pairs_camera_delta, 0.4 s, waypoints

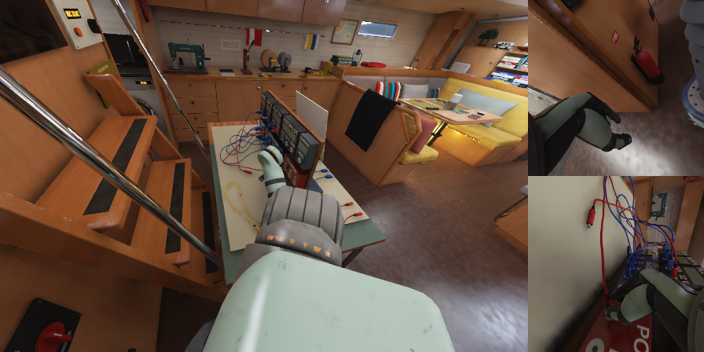R 75 -37 814, 55 45 71, -35 -65 68, 1, tips 11 28 104, 14 47 105, 5 37 53. L -265 893 289, -8 74 67, 88 36 -29, 13, tips 13 -21 105, 13 -57 105, 5 -37 62. Base. Head -72 40. Camera 1415, 8 -74 -66

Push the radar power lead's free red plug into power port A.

R: position x=+6 y=+0 z=+2 rotation rx=-0.1 ry=+0.2 rz=+0.0 grip=-1 thumb thumb_x=+2 thumb_y=+22 thumb_z=-9 index index_x=+3 index_y=-21 index_z=-10 middle middle_x=+0 middle_y=+0 middle_z=+0 | L: position x=+0 y=+0 z=+0 rotation rx=+0.0 ry=+0.0 rz=+0.0 thumb thumb_x=+0 thumb_y=+0 thumb_z=+0 index index_x=+0 index_y=+0 index_z=+0 middle middle_x=+0 middle_y=+0 middle_z=+0 | base forward=+0 left=+0 turn_left=+0.0
